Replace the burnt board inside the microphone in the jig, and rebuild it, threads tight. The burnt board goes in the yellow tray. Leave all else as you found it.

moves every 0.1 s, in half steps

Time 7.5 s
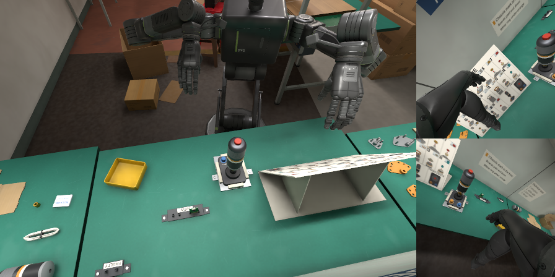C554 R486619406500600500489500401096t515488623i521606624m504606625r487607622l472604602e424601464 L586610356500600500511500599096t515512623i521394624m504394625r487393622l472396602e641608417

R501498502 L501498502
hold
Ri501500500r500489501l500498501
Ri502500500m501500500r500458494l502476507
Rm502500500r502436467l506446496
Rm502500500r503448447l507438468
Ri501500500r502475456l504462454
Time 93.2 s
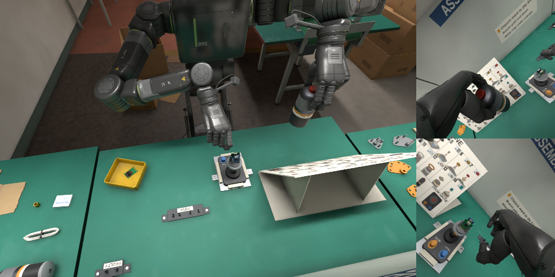C554 R506636345497597475544479413025t516520606i516575607m507544574r490540566l479539559e421610379 L570598356500600500496500600050t515487624i524422625m506423625r490457556l478458551e626565435

R435496513490448514500 L461502491499472498500
R434494511490448514500 L452502488500464500500
R434494511490448516500 L440502484500456500500
R434494511490448516500 L433504482500450500500
R435496513490448516500 L429504481499446498500e415466425
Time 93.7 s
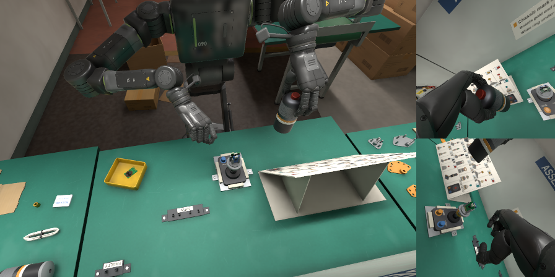C554 R490635347498594465581481444025t516520606i516575607m507544574r490540566l479539559e396603391 L556599351500600500460500592050t515487624i524422625m506423625r490457556l478458551e614559420

R435496513490446516500 L429504481499446498500e405468428
R435496513490446516500 L428504479500444500500e398476430
R434494511490448516500 L429506481500444500500e394482438
R437494512490448516500 L429508481500446500500e387474450
R440494511490450516500 L431506480500446500500e382472460
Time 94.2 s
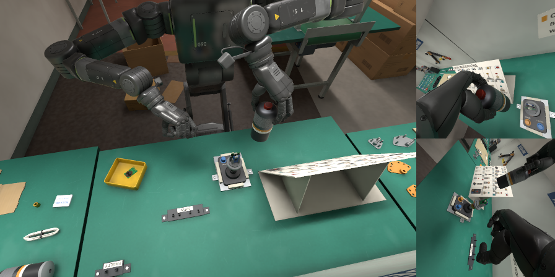C554 R473634349503590457599491488025t516520606i516575607m507544574r490540566l479539559e380594405 L537602345500600500422500562050t515487624i524422625m506423625r490457556l478458551e588552403

R449494510492456513500 L433504480498446501500e377472470
R459496509493462511500 L433506482497446499500e375482477
R467496509494470508500 L439516482497450499500e387512476
R475496508496476508500 L449526485500458500500e411544472
R487498504497486505500 L470544493501474502500e450562470
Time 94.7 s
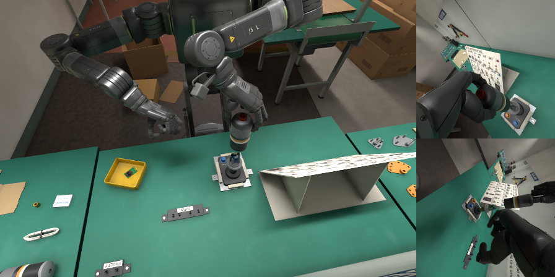C554 R463633350509588454599499516025t516520606i516575607m507544574r490540566l479539559e375591412 L521607340501600500403501524050t515487624i524422625m506423625r490457556l478458551e559553396

L491550499498490501500e489556478
L503546501498498501500
L503536503
L501518504
hold
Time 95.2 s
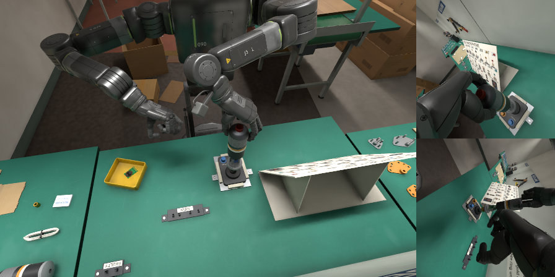C554 R463633350509588454599499517025t516520606i516575607m507544574r490540566l479539559e375591412 L521616340501600500402501521050t515487624i524422625m506423625r490457556l478458551e559562392

L501498502
hold
hold
hold
hold
R503496503 L506496504
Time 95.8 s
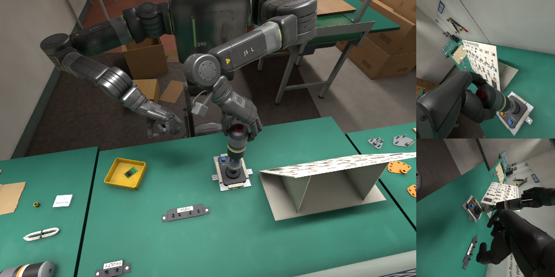C554 R463633350509588454599499517025t516520606i516575607m507544574r490540566l479539559e375591412 L521617340501600500402501522050t515487624i524422625m506423625r490457556l478458551e559562392

R505496503
hold
R503498503
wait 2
L503508503500498500500
L503520503
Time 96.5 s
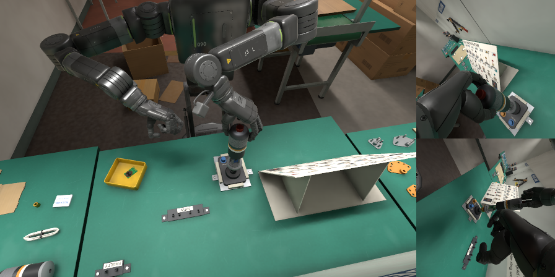C554 R463633350509588454599499517025t516520606i516575607m507544574r490540566l479539559e375591412 L521617340501600500402501521050t515487624i524422625m506423625r490457556l478458551e559563392

L503532503e502528493
L503534501499500503500e508538491
L503538503
L503538503
L501532504
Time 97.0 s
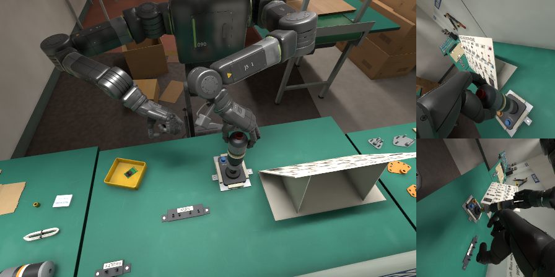C554 R463633350509588454599499517025t516520606i516575607m507544574r490540566l479539559e375591412 L521627340500600499402500521050t515487624i524422625m506423625r490457556l478458551e561570391

L501526504
L501518502
L501512502500502500500
L501504502500510500500e500490500
L503500503500522500500e507482502
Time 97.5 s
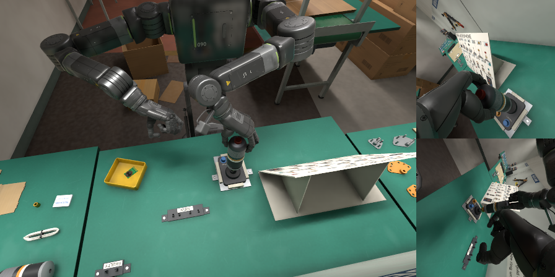C554 R463633350509588454599499517025t516520606i516575607m507544574r490540566l479539559e375591412 L521632340500600499403500523050t516487624i523422625m506423625r490457556l478458551e561572390

L503500503500540500500
L503500501500560500500
L504500501500582500500t500467492
L504500501501596502500
L504500501501604502500
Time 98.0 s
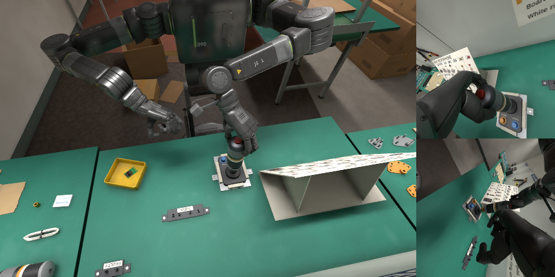C554 R463633350509588454599499517025t516520606i516575607m507544574r490540566l479539559e375591412 L522632340500600500431500573050t515487624i523422625m506423625r490457556l478458551e575568393

L504500501500606500500
L503500501498606501500e588506532
L503500501500604500500
L503500501501600502500
L503500501501596502500e553518527
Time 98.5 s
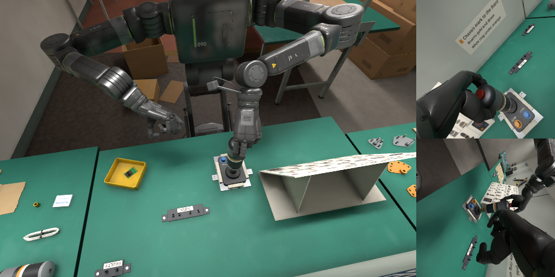C554 R463633350509588454599499517025t516520606i516575607m507544574r490540566l479539559e375591412 L521632339500600500517500599050t515487624i524422625m506423625r490457556l478458551e595571401

L503500501501590502500
L502500499501584502500
L502500499501580502500
L502498499501578502500
L503498501500580500500
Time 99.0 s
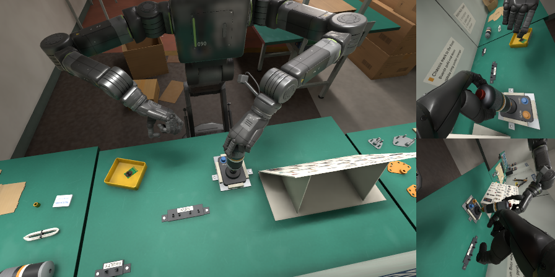C554 R463633350509588454599499517025t516520606i516575607m507544574r490540566l479539559e375591412 L521632339500600501579500561050t515487624i524422625m506423625r490457556l478458551e600578403

L503500501500584500500
L502500499500592500500
L502498499501600502500
L501498502500604500500
L501498502500600500500
